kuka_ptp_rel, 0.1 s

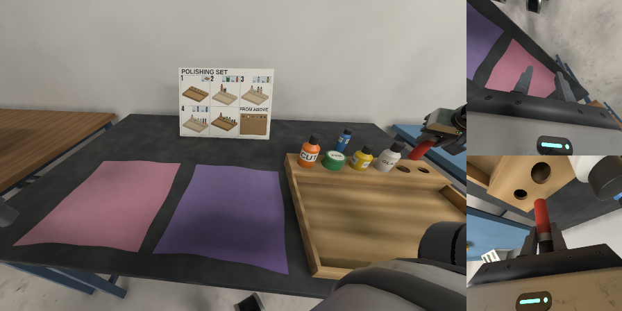R joints 125 122 -96 100 -125 83 -150, 230 -722 141, 32 -52 -79, 85 52 0, 26. L joints 114 59 -89 119 112 -103 62, 350 230 201, 0 0 -100, 0 100 0, 44. Torso joints 314. Base. Head -24 39. Camera 118 -35 398, 71 -32 -63, -41 -91 0

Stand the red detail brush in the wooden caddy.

R: PTP_REL {A1 -0.01, A2 -0.01, A3 0.02, A4 0.05, A5 -0.01, A6 0.04, A7 0.03}
R: GRIP(0.3)
L: PTP_REL {A1 -0.02, A2 0.04, A3 -0.01, A4 -0.01, A5 -0.02, A6 0.01, A7 -0.05}
SET_base({forward 0.0, left 0.0, turn_left -1.14})
